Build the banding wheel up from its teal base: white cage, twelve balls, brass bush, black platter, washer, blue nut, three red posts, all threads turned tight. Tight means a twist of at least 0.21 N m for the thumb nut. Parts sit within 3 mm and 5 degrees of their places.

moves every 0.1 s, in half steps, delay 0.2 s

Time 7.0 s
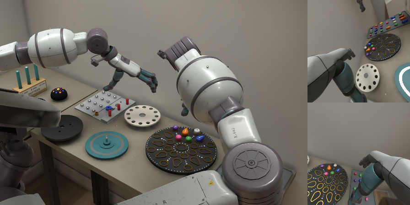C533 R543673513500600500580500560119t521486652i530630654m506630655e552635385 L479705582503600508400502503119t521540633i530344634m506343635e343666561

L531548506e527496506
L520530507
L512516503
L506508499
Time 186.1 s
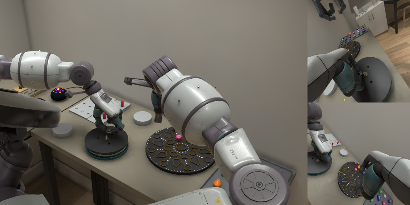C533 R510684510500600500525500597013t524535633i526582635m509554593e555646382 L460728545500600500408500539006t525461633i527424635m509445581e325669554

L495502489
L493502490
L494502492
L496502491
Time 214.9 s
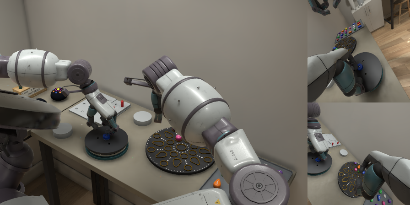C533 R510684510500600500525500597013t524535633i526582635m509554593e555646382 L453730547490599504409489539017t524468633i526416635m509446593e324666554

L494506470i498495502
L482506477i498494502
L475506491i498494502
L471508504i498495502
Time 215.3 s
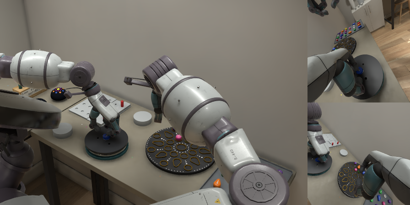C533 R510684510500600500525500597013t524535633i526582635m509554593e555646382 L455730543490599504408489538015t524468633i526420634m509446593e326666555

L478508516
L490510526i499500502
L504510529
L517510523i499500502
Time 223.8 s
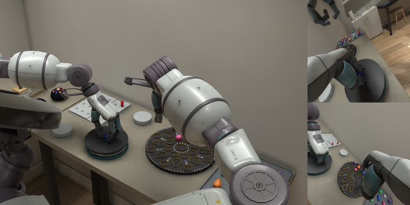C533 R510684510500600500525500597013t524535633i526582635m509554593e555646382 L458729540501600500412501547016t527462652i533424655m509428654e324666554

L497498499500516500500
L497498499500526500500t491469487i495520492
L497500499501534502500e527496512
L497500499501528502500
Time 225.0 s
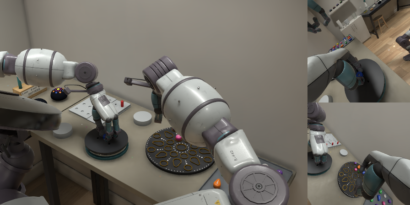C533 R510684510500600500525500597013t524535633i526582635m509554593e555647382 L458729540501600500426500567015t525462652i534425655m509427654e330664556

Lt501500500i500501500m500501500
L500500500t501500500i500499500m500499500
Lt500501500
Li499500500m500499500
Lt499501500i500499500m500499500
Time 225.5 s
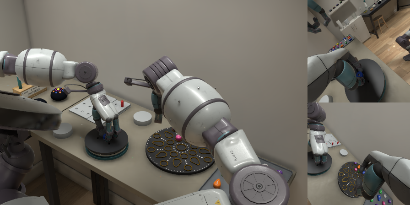C533 R510684510500600500525500597013t524535633i526582635m509554593e555647382 L458729540501600500426500567018t526463652i534424655m508426654e330664556

Lt499504500i500495500m500495500
Lt497508500i499491499m501488500
Lt496507500m501487500
Lt496503500i499496499m501493500
Lt498499500m500499500
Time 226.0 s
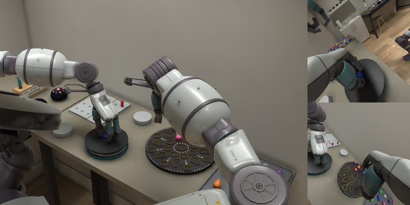C533 R510684510500600500525500597013t524535633i526582635m509554593e555647382 L457729540500600500427500568028t526468653i534418655m508420654e330664556

Li500501500m500502500
hold
hold
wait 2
L500496500
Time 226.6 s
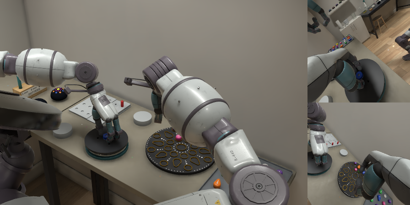C533 R510684510500600500525500597013t524535633i526582635m509554593e555647382 L457729540500600500427500568035t522470653i533415654m509414654e330664556

L500490500
L500482500
L500474500
L500474500
L500480500
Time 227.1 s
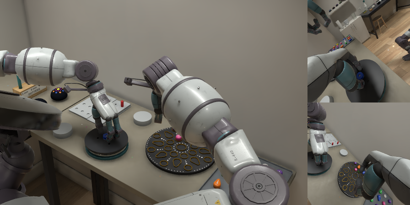C533 R510684510500600500525500597013t524535633i526582635m509554593e555647382 L457727540500600500427500568035t522470653i533415654m509414654e330664556

L500490500
hold
hold
L500500500t499500501
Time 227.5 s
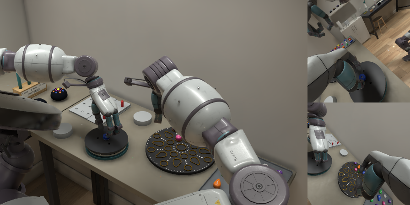C533 R510684510500600500525500597013t524535633i526582635m509554593e555647382 L457722540500600500427500568035t522470653i533415654m509414654e330663556

Lt499504502i500493502m499505498
Lt499517503i497479503m498520484
Lt500532501i494469502m498531460
Lt500538497i491465497m500524453
Lt500529496i491475495m501511457
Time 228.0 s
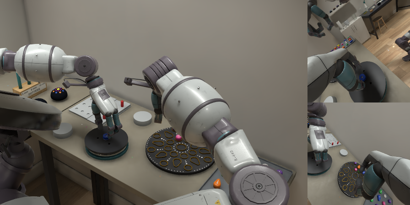C533 R510684510500600500525500597013t524535633i526582635m509554593e555647382 L457722540500600500427500568040t521475655i533407656m508421650e330663556

Lt500516497m501503479
hold
Lm500500496
hold
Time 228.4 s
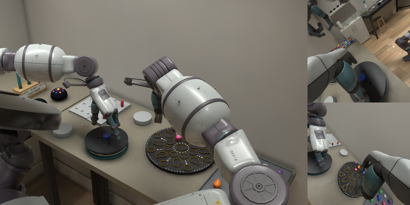C533 R510684510500600500525500597013t524535633i526582635m509554593e555647382 L457722540500600500427500568084t521513652i523372653m508446597e330663556

Lt500496501i499503501
L499500509t500492501i499510502
L498500520500498500500t500489501i500514502
L495502539500490500500t500489501i500514501
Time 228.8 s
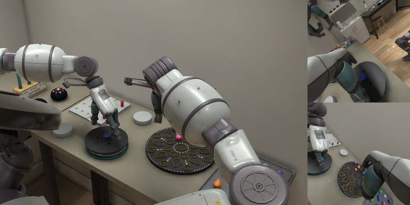C533 R510684510500600500525500597013t524535633i526582635m509554593e555647382 L457722540500600500427500568084t521513652i522371653m508446594e330663556

L491504560500478500500t500489500i500511500
L489504576500470500500t500489500i500510500
L489504585500464500500t500489500i500511496
L489506590500462500500t500490497i501511490
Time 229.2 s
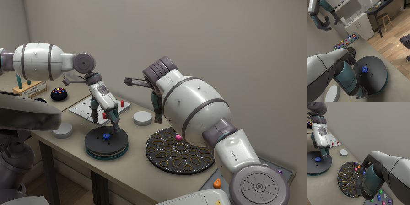C533 R510684510500600500525500597013t524535633i526582635m509554593e555647382 L456723551500600500419500559060t521498653i521389655m508446593e327664555

L489506592500462500500t501490491i502510485
L489506590500468500500t502489485i503509484
L490506587503474501500t502490483i502509490
L491512576503482501500t502493488i502509495
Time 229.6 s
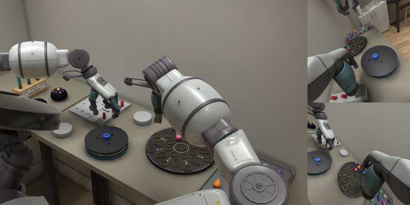C533 R510684510500600500525500597013t524535633i526582635m509554593e555647382 L454724570500600499406500535039t522484648i523404643m508446593e323666553

L495520559t500493494i501510499
L496526537t500492498i501505500e507508506
L497524514t500491499i501505500
L498518501i500504500
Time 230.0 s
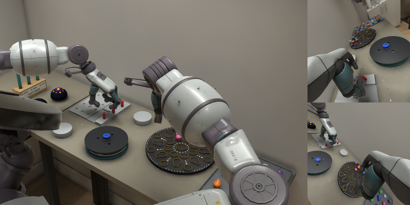C533 R510684510500600500525500597013t524535633i526582635m509554593e555647382 L452727585500600499403500525023t524474634i525416635m508446593e324666554

Lt500498500
Lt500499500i500502500
Lt500499500
Lt500497500
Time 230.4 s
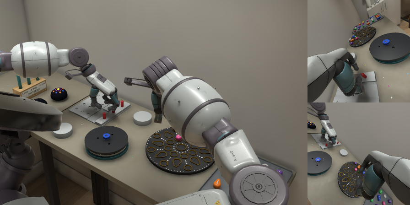C533 R510684510500600500525500597013t524535633i526582635m509554593e555647383 L451730586500600500403500525013t524467633i526420635m508446593e324667554

Lt500499499i500502499m500500499
Re499490498 Lt500501500i500501500e502484499
L499504498t500501500
L499508494t500497499i500502499m500500499
L496520491t501494498i501505498m500500496
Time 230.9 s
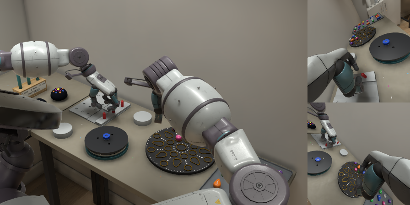C533 R510684510500600500525500597013t524535633i526582635m509554593e555647382 L452730586500600500403500525012t524466633i526421635m508446592e324666554

L497520493t501493498i501506498
L496522495500498500500t500500501i500498501m500500502
L498518496m500500503
L499514498
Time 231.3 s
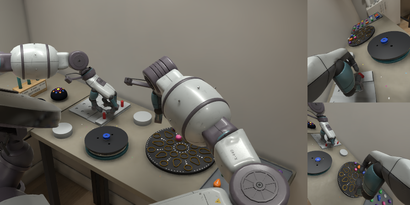C533 R510684510500600500525500597013t524535633i526582635m509554593e555646382 L451734584499600500403500525004t525460631i527426633m508446589e324666553

L500508500m500500501
L500504500
Lt500498500
Lt500495500i500504500
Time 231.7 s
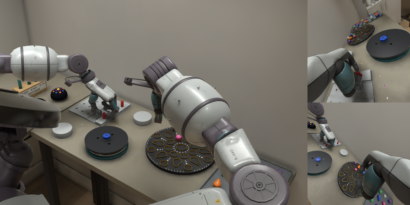C533 R510684510500600500525500597013t524535633i526582635m509554593e555646382 L451737584500600500403500524009t524463633i526421635m508446592e323666553

Lt500494500i500505500
hold
Li501505500
Lt500498500i501505500
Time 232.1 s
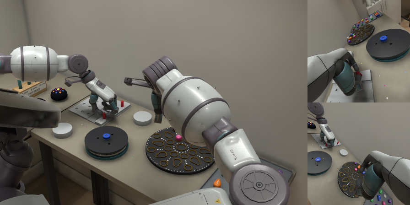C533 R510684510500600500525500597013t524535633i526582635m509554593e555646382 L451737584500600500403500524003t524458633i526424635m508446593e323666553

Lt500501500i500501500
Lt500500499i500501499
Lt500498498i500502498m500500497
Lt501496497i501504497m500501496
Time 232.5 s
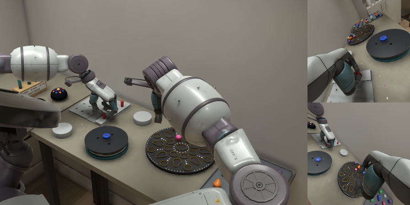C533 R510684510500600500525500597013t524535633i526582635m509554593e555646382 L451737584500600500403500524001t524458634i527427636m508446593e323666553

hold
Lt501495499i501505499m500500496
L500496500t500496499m500500496
L500490500m501500496
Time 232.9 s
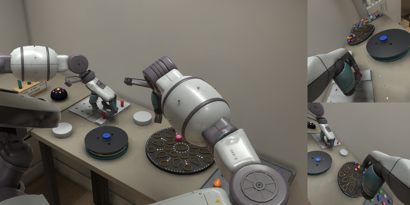C533 R510684510500600500525500597013t524535633i526582635m509554593e555646382 L451737584500600500403500524000t525457632i527428634m508447589e323666553

L500486500t500495499m501500496
L500482500m500500496
L500476500
L502464495t501495498i501506497m500500497
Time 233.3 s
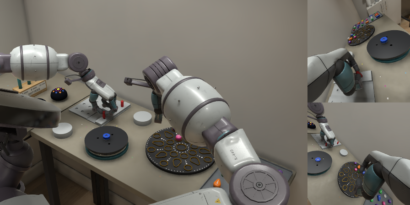C533 R510684510500600500525500597013t524535633i526582635m509554593e555646382 L451735584500600500403500524000t524457632i527428635m509447584e323666553

L504448489
L513450464501500497500m500499498
L525470432500502496500
L531490415498502496500
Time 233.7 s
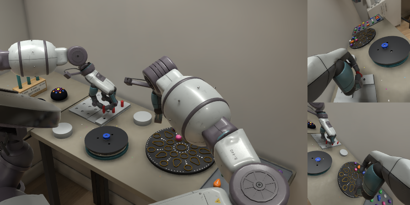C533 R510684510500600500525500597013t524535633i526582635m509554593e555646382 L451725582500600500403500524000t524456633i527428635m509446580e323665553

L533498410m500498499
L532500412498500496500
L529500420498502494500
L522504436
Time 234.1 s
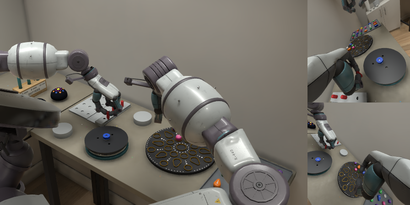C533 R510684510500600500525500597013t524535633i526582635m509554593e555646382 L458723564502600500403502525000t524456633i527428635m509445579e322664553

L518510451e507504506
L511516469499500498500
L505518487
L501512497
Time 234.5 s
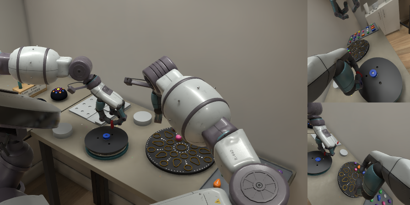C533 R510684510500600500525500597013t524535633i526582635m509554593e555646382 L463724552504600500403504526000t524456633i527428635m509444579e324664554

hold
hold
hold
L499500498
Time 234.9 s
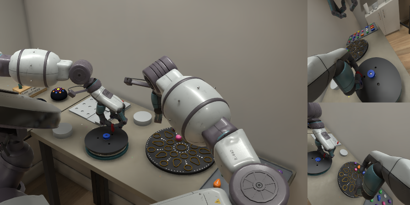C533 R510684510500600500525500597013t524535633i526582635m509554593e555646382 L464727550505600499403505526000t524456633i527428635m509444579e325664554

L498502494497500499500
L497502493
L497502493
L498504496
L499506498
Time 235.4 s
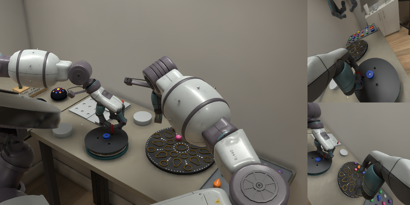C533 R510684510500600500525500597013t524535633i526582635m509554593e555647382 L463727549505600498403506526000t524456633i527428635m509444579e324665553

L500508500
L500510500
L500510500
L500510500
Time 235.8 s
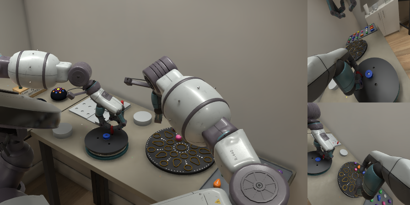C533 R510684510500600500525500597013t524535633i526582635m509554593e555647382 L463728548505600498403506526000t524456633i527428635m509444579e324665553

L500510500
L500510500
L500508500
hold
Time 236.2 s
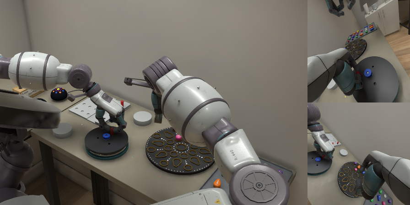C533 R510684510500600500525500597013t524535633i526582635m509554593e555647382 L463731548505600498403506526000t524456633i527428635m509444579e324665554

L500500500
hold
hold
L500500500
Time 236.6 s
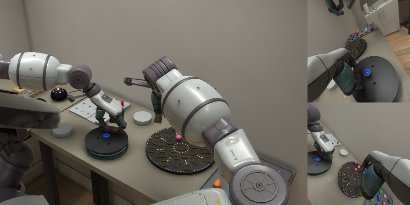C533 R510684510500600500525500597013t524535633i526582635m509554593e555646382 L463731548505600498403506526000t524456633i527429635m509444579e324665554

hold
hold
hold
Lt500498499i500502499
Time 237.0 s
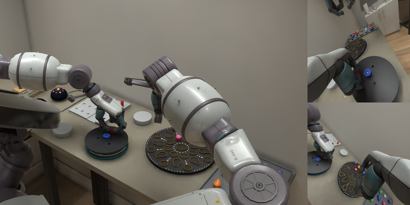C533 R510684510500600500525500597013t524535633i526582635m509554593e555647382 L463731548505600498403506526000t524456633i527429635m509444579e324665554

Lt500501500i500501500
Li500499500
Lt500501500
Li500499500
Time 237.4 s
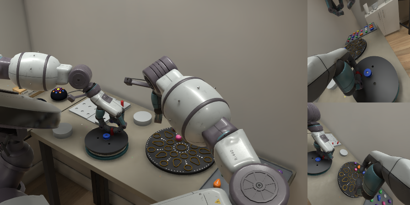C533 R510684510500600500525500597013t524535633i526582635m509554593e555647382 L463731548505600498403506526001t524458633i527428635m509444579e324665554

Lt500502500i500498500
Lt500506500i499494499m500500501
Lt500508501i499492499m500501506
Lt500505500i499494500m500502509
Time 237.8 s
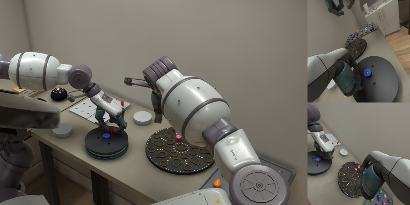C533 R510684510500600500525500597013t524535633i526582635m509554593e555647382 L463731548505600498403506526003t524458633i527427636m509444579e324665554

Lt500501500m500502509
L500492500i500500501m500500507
L500480500m500500505
L499472518501500502500m500500504
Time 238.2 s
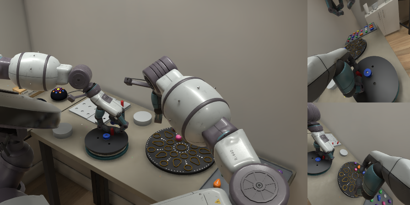C533 R510684510500600500525500597013t524535633i526582635m509554593e555647382 L463731548505600498403506526011t524464633i526419635m509446588e324665554

L498472546
L497482575502498504500
L496498597
L495506609502500506500
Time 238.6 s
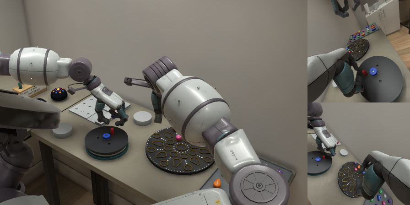C533 R510684510500600500525500597013t524535633i526582635m509554593e555646382 L463725555504600499403505525011t524464633i526420636m509446593e324664554

L494510612502500506500
L496508606502498504500
L496508597502498504500
L495508585
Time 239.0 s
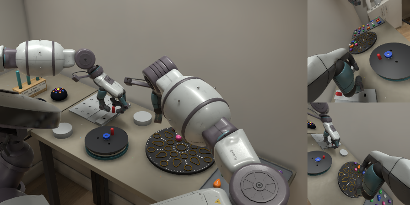C533 R510684510500600500525500597013t524535633i526582635m509554593e555646382 L461726575502600499403502525011t524464633i526420636m509446593e329662555

L497510569503500501500e524500509
L498510546e516504506
L498514525e508504503
L499512509
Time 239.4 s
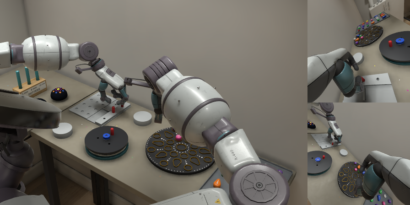C533 R510684510500600500525500597013t524535633i526582635m509554593e555646382 L460728595500600499403500524011t524464633i526420636m509446593e335660558

hold
L500500500
hold
hold
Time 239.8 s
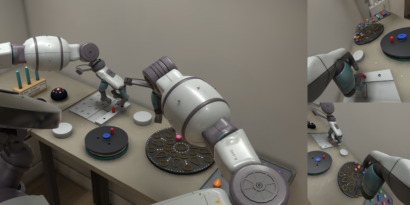C533 R510684510500600500525500597013t524535633i526582635m509554593e555647382 L460730597500600500403500525011t524464633i526420636m509446593e336661558

L499506498
L498516494
L497524493
L499526494
L500522496
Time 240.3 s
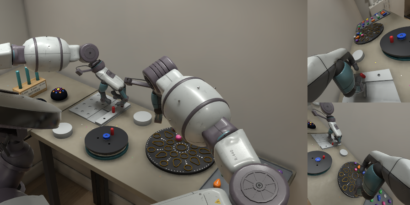C533 R510684510500600500525500597013t524535633i526582635m509554593e555647382 L460732597500600500403500524011t524464633i526420636m509446593e336661558

L499516498
L500510500
hold
L500500500
